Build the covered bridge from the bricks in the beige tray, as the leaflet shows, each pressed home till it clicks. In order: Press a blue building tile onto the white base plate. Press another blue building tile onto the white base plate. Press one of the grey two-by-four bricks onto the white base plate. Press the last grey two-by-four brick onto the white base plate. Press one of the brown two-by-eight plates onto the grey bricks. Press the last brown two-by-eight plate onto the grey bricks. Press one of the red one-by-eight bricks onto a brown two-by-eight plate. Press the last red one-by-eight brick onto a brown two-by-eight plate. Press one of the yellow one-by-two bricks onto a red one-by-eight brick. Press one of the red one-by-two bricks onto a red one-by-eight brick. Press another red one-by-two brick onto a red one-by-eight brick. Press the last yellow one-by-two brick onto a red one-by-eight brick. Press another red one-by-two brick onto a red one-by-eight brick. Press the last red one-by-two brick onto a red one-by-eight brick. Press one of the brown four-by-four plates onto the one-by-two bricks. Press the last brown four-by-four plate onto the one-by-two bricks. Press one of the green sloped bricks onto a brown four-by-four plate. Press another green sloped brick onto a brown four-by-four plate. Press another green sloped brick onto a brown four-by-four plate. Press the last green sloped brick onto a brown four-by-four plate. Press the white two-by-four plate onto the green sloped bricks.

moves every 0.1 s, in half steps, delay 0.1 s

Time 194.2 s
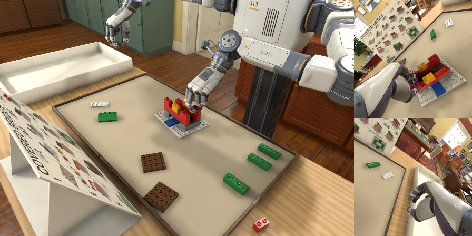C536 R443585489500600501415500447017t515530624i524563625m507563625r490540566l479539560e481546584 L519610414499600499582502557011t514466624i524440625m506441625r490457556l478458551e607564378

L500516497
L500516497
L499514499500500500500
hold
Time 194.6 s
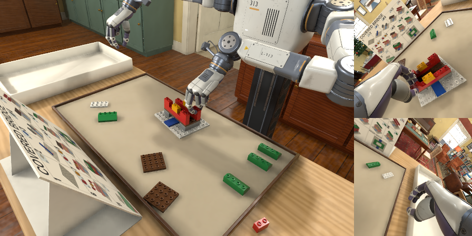C536 R443585490500600500415500447017t515530624i524563625m507563625r490540566l479539560e481546584 L519611414498600498582502557010t514466624i524441625m506441624r490457556l478458551e607565378

L499508499
L499504499
hold
hold
hold
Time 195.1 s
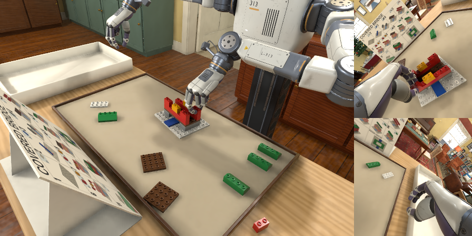C536 R443585490500600500415500447017t515530624i524563625m507563625r490540566l479539560e481546584 L519611414499600499582502557011t514466624i524440625m506441625r490457556l478458551e607565378

L499504499t500492498i499503499m500503499
L499502499t500501500i500501500m500501500
L499500499t500502500i500498500m500498500
L499498499t500504500i500496500m500496500
L499490499t500506500i500492500m500493500r500501502l500501501
L500478500t501506500i500494500m500494500r500502506l501503503
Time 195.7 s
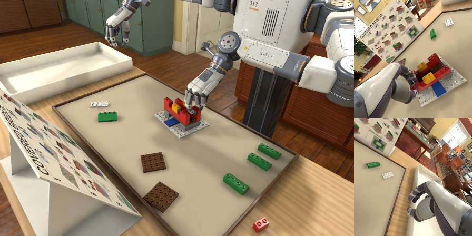C536 R443585489500600501415500447017t515530624i524563625m507563625r490540566l479539560e481546584 L519610414499600499582502557020t514471624i524436625m506436625r490458556l478458551e607564378

L500464497t501504500r500501504l501502506
L503458489500498500500t501501500r500502504l501502505
L513468461500486500500r500501505l500500502e519476491
L525484432500470500500l500500502e536482486
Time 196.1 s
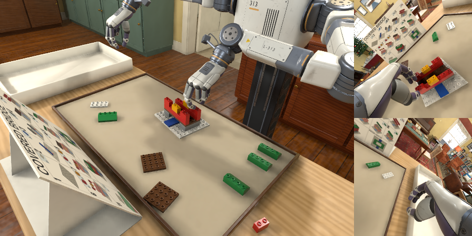C536 R443585489500600500415500447017t515530624i524563625m507563625r490540566l479539560e481546584 L520603411499600499580502560027t515475624i524433625m506433625r490460562l478461556e608561377

L535498407500458500500m500499501r500499503
L538508399500454500500i500500501r500500502
L538512396500452500500r500500501l501500502
L538514396500452500500r500500501
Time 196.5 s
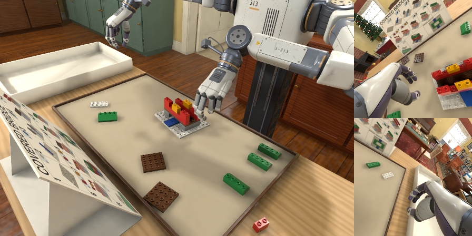C536 R443585489500600501415500447017t515530624i524563625m507563625r490540566l479539560e481546584 L527604392499600499559502581027t515474624i524432626m506432626r490460566l478461558e617560375

L538512396500452500500e533498495
L539512394501452499500e529496496
L538512396501454499500e524498497
L537512394500454500500e520500498
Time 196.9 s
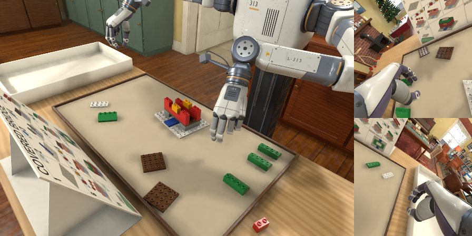C536 R443585489500600500415500447017t515530624i524563625m507563625r490540566l479539560e481546584 L534606371500600500530500595027t515474624i524433626m506432626r490460566l479461559e623560374

L537514394499452499500e510500499
L538512396499452499500e507498499
L538512396500452500500
L538512396500452500500
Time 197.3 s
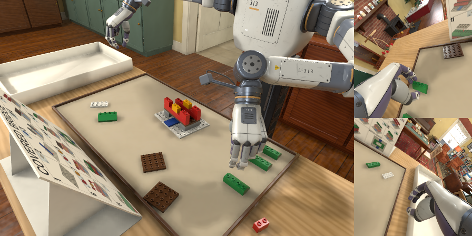C536 R443585489500600501415500447017t515530624i524563625m507563625r490540566l479539560e481546584 L542609351500600500498500600027t515474624i524433626m506432626r490460566l479461559e625560374

L539514394500452500500
L536514397499454499500
L535516404497458500500
L530518419499462501500
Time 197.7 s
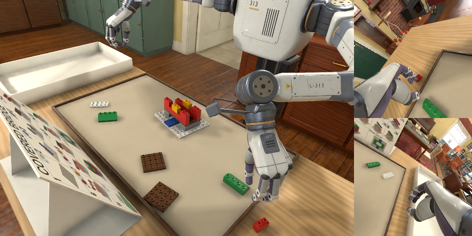C536 R443585489500600501415500447017t515530624i524563625m507563625r490540566l479539560e481546584 L549611330500600500466500594027t515474624i524433626m506432626r490460566l479461559e621562375

L520526447500472500500
L510528472500482500500e479504503
L500522492
L500512497497496500500
